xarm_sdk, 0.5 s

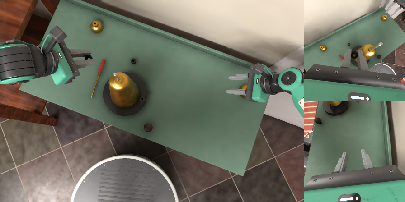R 586 -359 139, 6 64 -77, 99 -10 -1, 38. L 579 90 336, 35 -54 -77, -84 -54 -1, 18. Base. Camera 368 -99 1081, 14 1 -99, 9 -100 1
right.set_servo_cartesian([586.4, -359.2, 138.6, -179.3, -40.1, 83.8])
right.set_gripper_position(294)
left.set_servo_cartesian([578.8, 90.5, 335.8, -179.5, -40.0, -57.8])
left.set_gripper_position(137)
base.move(0.0, 0.0, 0.0)

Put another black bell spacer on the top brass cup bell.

right.set_servo_cartesian([598.3, -451.9, 97.1, -179.5, -40.1, 81.0])
left.set_servo_cartesian([542.3, 14.3, 361.8, -179.6, -40.1, -63.8])
left.set_gripper_position(0)
